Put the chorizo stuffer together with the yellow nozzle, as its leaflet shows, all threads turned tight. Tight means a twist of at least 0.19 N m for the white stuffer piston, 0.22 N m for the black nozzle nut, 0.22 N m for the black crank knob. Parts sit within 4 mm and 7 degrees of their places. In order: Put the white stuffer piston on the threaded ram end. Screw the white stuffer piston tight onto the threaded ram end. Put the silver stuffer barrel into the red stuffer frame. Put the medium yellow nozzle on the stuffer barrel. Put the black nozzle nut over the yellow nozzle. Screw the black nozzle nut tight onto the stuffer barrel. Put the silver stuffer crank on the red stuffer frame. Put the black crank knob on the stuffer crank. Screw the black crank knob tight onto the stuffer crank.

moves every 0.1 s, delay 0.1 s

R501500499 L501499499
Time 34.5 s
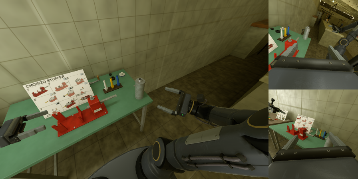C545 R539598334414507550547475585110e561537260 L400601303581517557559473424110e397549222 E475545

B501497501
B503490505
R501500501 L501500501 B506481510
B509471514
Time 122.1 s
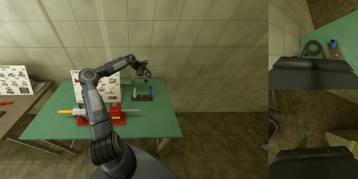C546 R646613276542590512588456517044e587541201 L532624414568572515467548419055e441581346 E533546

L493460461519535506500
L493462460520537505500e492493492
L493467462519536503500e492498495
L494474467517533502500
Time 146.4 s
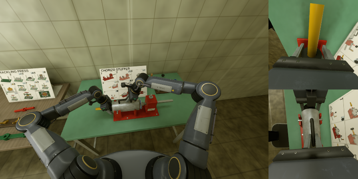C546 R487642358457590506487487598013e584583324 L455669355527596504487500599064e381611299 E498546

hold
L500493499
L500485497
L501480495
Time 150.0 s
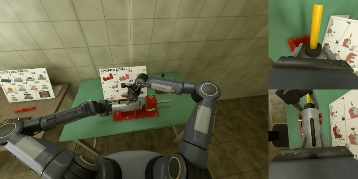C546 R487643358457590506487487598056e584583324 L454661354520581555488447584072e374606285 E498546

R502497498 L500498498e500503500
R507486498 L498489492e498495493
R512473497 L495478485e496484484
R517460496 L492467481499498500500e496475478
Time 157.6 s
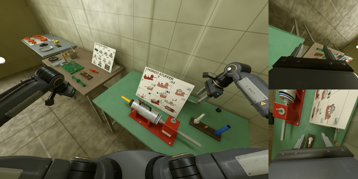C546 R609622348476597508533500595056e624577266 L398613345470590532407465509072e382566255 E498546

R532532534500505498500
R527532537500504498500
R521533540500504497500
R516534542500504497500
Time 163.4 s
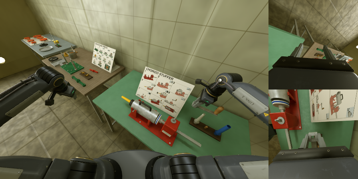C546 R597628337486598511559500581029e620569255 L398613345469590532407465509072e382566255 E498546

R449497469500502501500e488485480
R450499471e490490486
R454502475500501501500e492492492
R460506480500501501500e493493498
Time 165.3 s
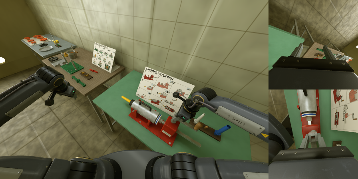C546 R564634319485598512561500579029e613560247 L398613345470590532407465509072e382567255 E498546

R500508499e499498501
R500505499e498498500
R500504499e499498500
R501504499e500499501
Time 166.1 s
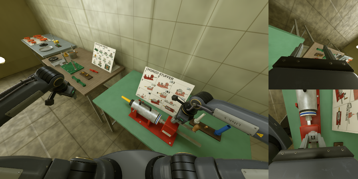C546 R564640319484598512560500580029e612559249 L398613345470590532407465509072e382566255 E498546

R500503499
R500506499
R500505499
R500503499
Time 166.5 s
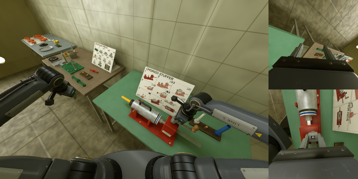C546 R564642319484598511560500580029e612559249 L398613345470590532407465509072e382566255 E498546

hold
R501501499
R501501499
hold
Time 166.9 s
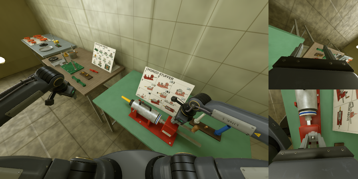C546 R564642319484598511560500580029e612559250 L398613345470590532407465509072e382566255 E498546

R500501499
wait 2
R500501499501500501533
hold
R500501499500500500500
hold
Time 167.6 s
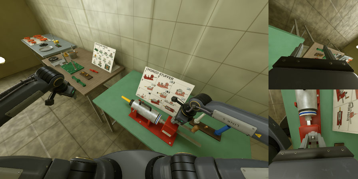C546 R564642319484598512560500580030e612559249 L398613345470590532407465509072e382566256 E498546

hold
hold
R502492498
R504478496
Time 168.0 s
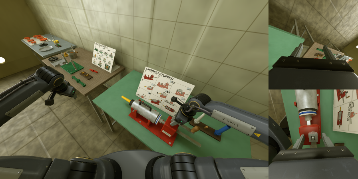C546 R564643319484598512560500580062e612559250 L398613345470590532407465509072e382566255 E498546

R510469500500503500500
R520466508501508499500
R531473517501513498500e504505496
R542486525501516498500
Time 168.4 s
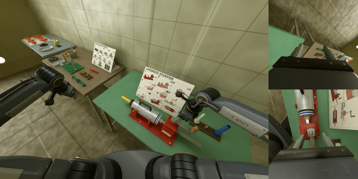C546 R569631321485598513564499577062e613561245 L398613345470590532407465509072e382566256 E498546

R549498530501517499500
R552503530502517499500
R551505527503516498500
R554507526503517498500
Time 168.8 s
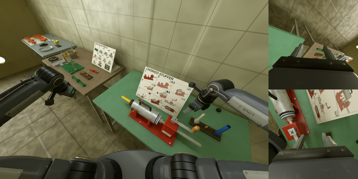C546 R588629332490598518581497559062e614562247 L398613345470590532407465509072e382566255 E498546

R554509523503517499500
R555511522503517499500
R554512520504517499500
R555513518504517499500e507509512
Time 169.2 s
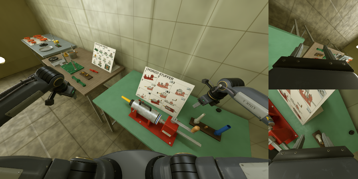C546 R611632343497597522593494537062e617565252 L398613345470590532407465509072e382566255 E498546

R555515515504517499500
R555516514504517499500
R554517511505517500500
R555519509506517500500
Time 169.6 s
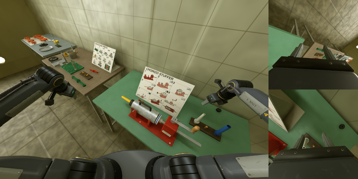C546 R635639350504596527599493512062e621571257 L398613345470590532407465509072e382566255 E498546

R554521507506517500500
R553523505505517500500
R552525503505517501500
R550526502506517501500
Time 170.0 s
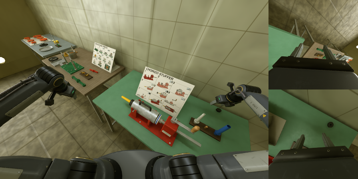C546 R658648353510594532599494487062e627581261 L398613345470590532407465509072e382566255 E498546

R545526500506515500500
R538526500506513500500
R529524501505511500500
R518519503504508500500
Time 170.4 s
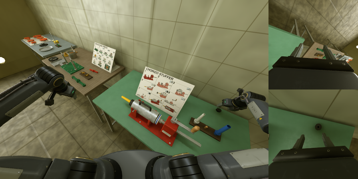C546 R677660354516592537594498465062e631592265 L398613345469590532407465509072e382566255 E498546

R509513502502505500500
R503506501
R501501500
hold
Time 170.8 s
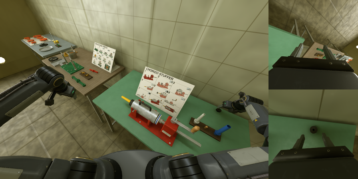C546 R683666355519591538590500457062e632598267 L398613345469590532407465509072e382566255 E498546

hold
hold
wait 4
R501509504501500500500
R503519509
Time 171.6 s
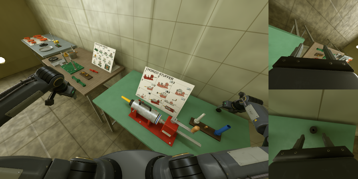C546 R683666355519590538590499457062e632598267 L398613345469590532407465509072e382566255 E498546

R505525511
R506525511500501500500
R505520509
R503514506501500500500
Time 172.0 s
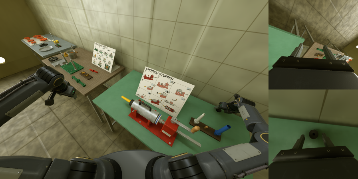C546 R685678360519590538590500456062e632606273 L398613345469590532407465509072e382566255 E498546

R501507503501500500500
R500502501
hold
R500500499
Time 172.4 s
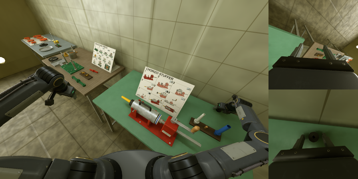C546 R686681362518590539590501456062e632610276 L398613345469590532407465509072e382566255 E498546

hold
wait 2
R499499500500500500460
R499499500500500500460
R499499499500500500460
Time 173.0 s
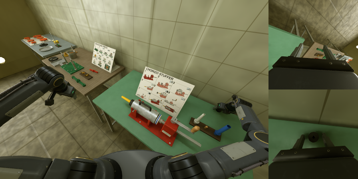C546 R686681362518590539590500456062e632610276 L398613345469590532407465509072e382566255 E498546

hold
R500498499500500500460
R500498499500500500460
R499499499500500500490
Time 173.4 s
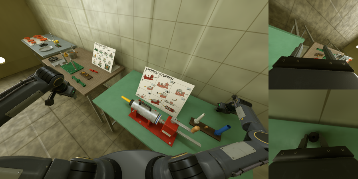C546 R686681362518590539590500456035e632610276 L398613345469590532407465509072e382566255 E498546

R499499499500500500490
R500491499500500500490
R500478500
R495464499499497499500
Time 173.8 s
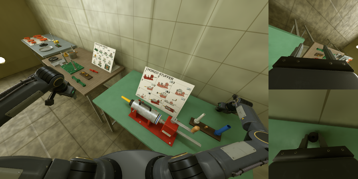C546 R686679361518590539590501456035e632610276 L398613345469590532407465509072e382566255 E498546

R487454497496490498500
R477453494493484497500
R466457492491480497500
R458461490491476498500
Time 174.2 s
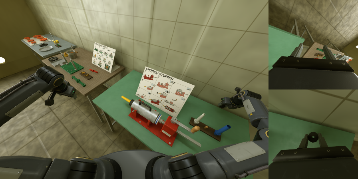C546 R679661360515592535596495472035e631599273 L398613345469590532407465509072e382566255 E498546

R455467488491475498500
R451470488491474498500
R449472486491474499500
R449475486491474500500
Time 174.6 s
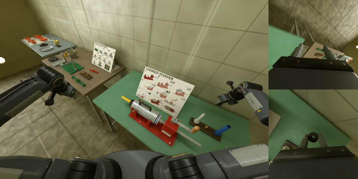C546 R659646356507596527599489511035e627585268 L398613345469590532407465509072e382566255 E498546

R449477485492473501500
R448478484493472501500
R446479483493471502500e494487491
R445481482493470503500
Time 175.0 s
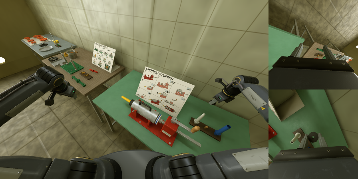C546 R638637350499599517587493549035e624575263 L398613345469590532407465509072e382566255 E498546

R446482481494470503500
R447484481495471504500
R445485480495469505500
R447487479496469506500
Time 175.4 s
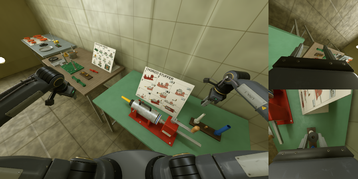C546 R615630342490599506558501582035e621570260 L398613345469590532407465509072e382566255 E498546

R446487478497468507500
R446489477497468509500
R445491476498467510500
R446494475499466511500
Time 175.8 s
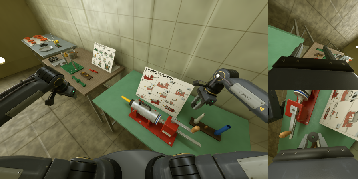C546 R592625333479598494513509599035e620570260 L398613345469590532407465509072e382566255 E498546

R447497474500466512500
R453501476500469512500
R460506478501471512500
R470510483501476511500
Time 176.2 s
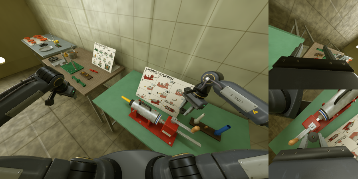C546 R571625323470594481464507593035e624575264 L398613345470590532407465509072e382566255 E498546

R481513489501483509500
R490512493501489506500
R496506496
R499501498500499501500
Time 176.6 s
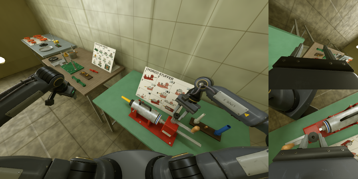C546 R563630319465590475444501583035e627584268 L398613345470590532407465509072e382566255 E498546

R500500499
R500500500500499500500
hold
R500500499
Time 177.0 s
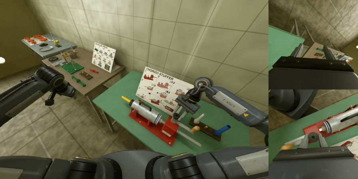C546 R563630319465590475443501582035e627585269 L398613345469590532407465509072e382566255 E498546

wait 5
R500500499
hold
hold
hold
R501503498
R501507498501501500500
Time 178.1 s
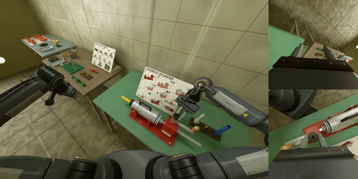C546 R563630319465590475443501582035e627585269 L398613345469590532407465509072e382566255 E498546

R501507498
R501505498
R500504499
R500504499
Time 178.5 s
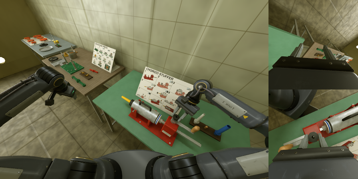C546 R564633318465590476443500583035e628586268 L398613345469590532407465509072e382566255 E498546

hold
hold
R501500499
hold
hold
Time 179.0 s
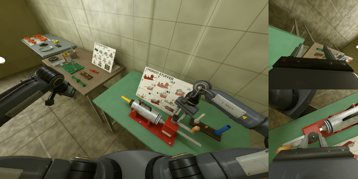C546 R564635318464590476444500583035e629587268 L398613345470590532407465509072e382566255 E498546

R501501499
R501502499
R501502499
R501502498500501499500
R501502498500509500500
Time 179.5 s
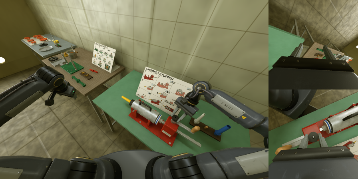C546 R564635318464590476444500583035e629587268 L398613345470590532407465509072e382566255 E498546

R501502499500518500500
R501502499500523499500
R501502499500524499500
R501502499500524499500
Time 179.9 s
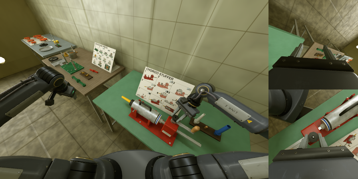C546 R563635319460590484463500593035e629585262 L398613345470590532407465509072e382567255 E498546

R501502499500524499500
R501502499500523500500
R501502499500520500500
R501502498500512499500
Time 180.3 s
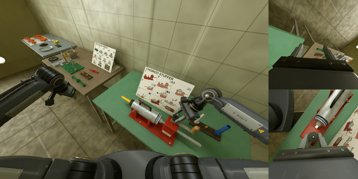C546 R563635319456590499497500600035e627581251 L398613345470590532407465509072e382567256 E498546

R501502498500505499500
R501502498500502499500
hold
R501502498499501499500
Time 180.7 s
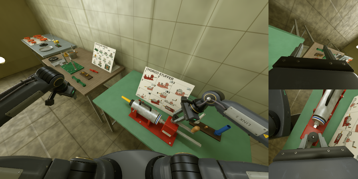C546 R563635319457590504509500600035e626579248 L398613345470590532407465509072e382566255 E498546

hold
hold
R501502498500500499513
hold
hold
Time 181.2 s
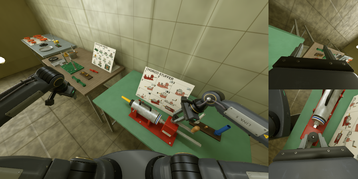C546 R563635319457590505510499600035e626579248 L398613345470590532407465509072e382566255 E498546

hold
R500500499500500500500
hold
R500500499499500496500
R501500499499500488500
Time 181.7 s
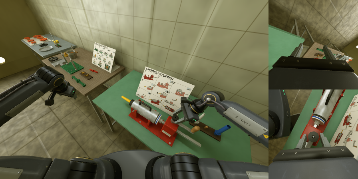C546 R564636319457590504510500600048e626579248 L398613345469590532407465509072e382566255 E498546

R501500499499500482500
R501500499498500478500
R501500499498500478500
R501500499498500480500
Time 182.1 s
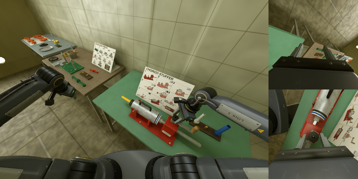C546 R564636319479598502510500600048e618566253 L398613345469590532407465509072e382566256 E498546

R501499498499500487500
R501499499500500494500
hold
hold
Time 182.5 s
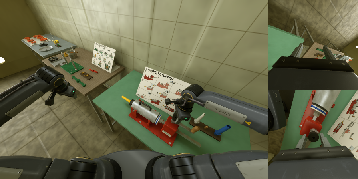C546 R565636319500600500510500600048e609556258 L398613345469590532407465509072e383566255 E498546

hold
R500499499500500500496
hold
R496501497
R487503494e493493503
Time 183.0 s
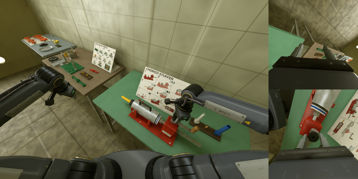C546 R564636319500600500510500600044e609556258 L398613345470590532407465509072e382566255 E498546

R495504493
R517502493
R528502496500500500500
R519501504
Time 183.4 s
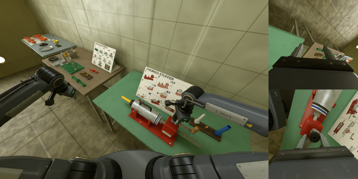C546 R566637317500600501510499600045e610556256 L398614345470590532407465509072e383566255 E498546

R497500509
R475500509
R471499501
R483499491
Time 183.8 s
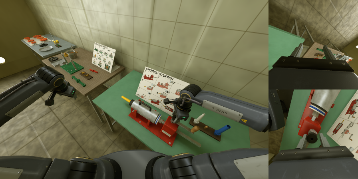C546 R562638320501600500509500600044e609556261 L398613345469590532407465509072e382566255 E498546

R504500487
R526500490e513511477
R531500496e512511482
R519500504
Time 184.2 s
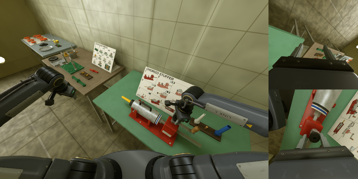C546 R566637317500600501509499600045e610556256 L398613345470590532407465509072e382566255 E498546

R498500509
R475499509
R471499500
R483499492
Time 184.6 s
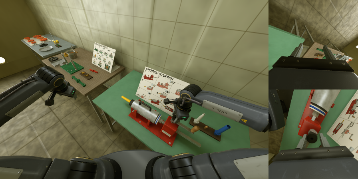C546 R562638320501600500509500600044e608555260 L398613345469590532407465509072e382566256 E498546

R504499487
R526499489
R531500496
R518500504
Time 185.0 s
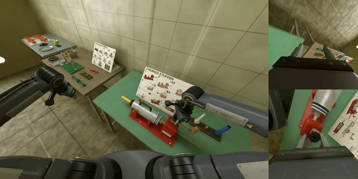C546 R566637317500600501509499600045e610556256 L398613345470590532407465509072e382566255 E498546

R497500509e493493513
R475499509e485487522
R471499501e486488517
R483499492e493494501
